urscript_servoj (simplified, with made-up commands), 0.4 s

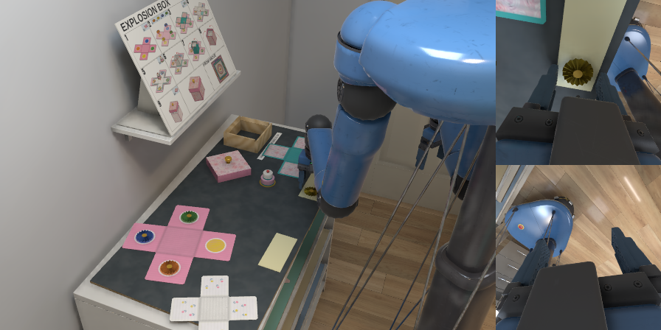R joints 36 -13 126 0 -112 -36, 289 -369 966, 0 0 -100, 0 -100 0, 94. L joints -31 11 88 0 -99 -24, 444 -3 906, 0 0 -100, -82 -57 0, 58. Torso joints 800. Base. Camera -498 863 1881, 68 -45 -58, -54 -84 1
right: servoj([0.6330, -0.2341, 2.1961, -0.0002, -1.9620, -0.6331])
right: rq_move(0)
left: servoj([-0.5411, 0.1924, 1.5383, -0.0003, -1.7317, -0.4188])
left: rq_move(96)
set_torso([0.800])
set_base([0.000, 0.000, 0.0000])

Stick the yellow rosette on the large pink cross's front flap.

left: servoj([-0.5408, 0.1925, 1.5106, 0.0000, -1.7040, -0.4190])
left: rq_move(105)
set_base([0.000, 0.000, 0.0001])
